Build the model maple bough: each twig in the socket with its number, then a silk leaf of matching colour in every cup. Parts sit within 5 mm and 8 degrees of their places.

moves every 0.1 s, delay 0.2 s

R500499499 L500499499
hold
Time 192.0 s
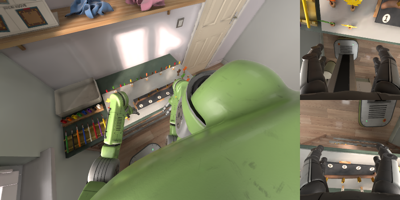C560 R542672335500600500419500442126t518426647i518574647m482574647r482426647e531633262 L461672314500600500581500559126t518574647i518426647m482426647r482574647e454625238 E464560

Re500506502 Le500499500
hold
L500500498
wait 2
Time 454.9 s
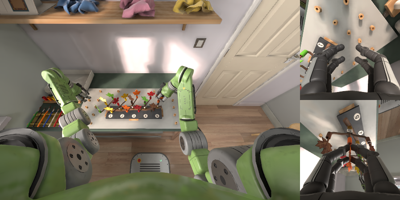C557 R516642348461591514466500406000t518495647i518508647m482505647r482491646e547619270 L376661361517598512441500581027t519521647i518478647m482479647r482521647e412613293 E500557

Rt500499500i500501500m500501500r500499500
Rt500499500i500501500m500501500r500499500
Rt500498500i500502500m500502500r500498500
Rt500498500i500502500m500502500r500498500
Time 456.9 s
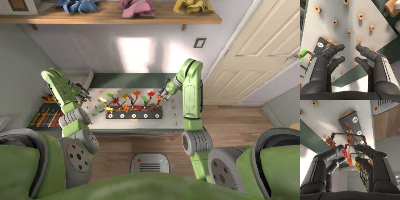C557 R523631344464592514461499408028t518478647i518521646m482521647r482479646e548612269 L376661361517598512441500581027t519521647i518478647m482479647r482521647e412613293 E500557

R547525503496510492500
R543527513497510492500
R537526518497509493500
R530524519498507495500
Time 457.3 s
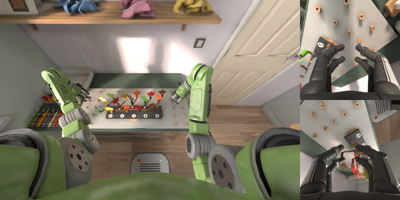C557 R542639343475596513449498414028t518478647i518521646m482521647r482479646e551612266 L376661362517598512441500581027t519521647i518478647m482479647r482521647e412613294 E500557

R523519517499505496500
R515515512
R508511506
R504506502501501499500
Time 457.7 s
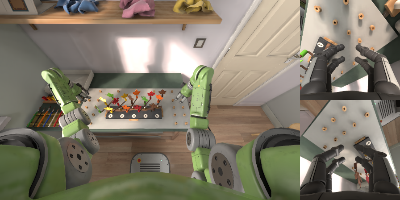C557 R554649351482598512442499419028t518478647i518521646m482521647r482479646e554615271 L376661361517598512441500581027t519521647i518478647m482479647r482521647e412613293 E500557

hold
hold
hold
R500493499500499500500
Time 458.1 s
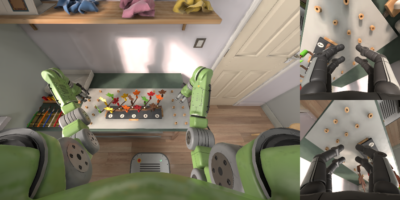C557 R555651352483598513441500419028t518478647i518521646m482521647r482479646e554617273 L376661361517598512441500581027t519521647i518478647m482479647r482521647e412613293 E500557

R498486500500497500500
R492478502499492501500
R485475505499488501500
R478477508499485502500
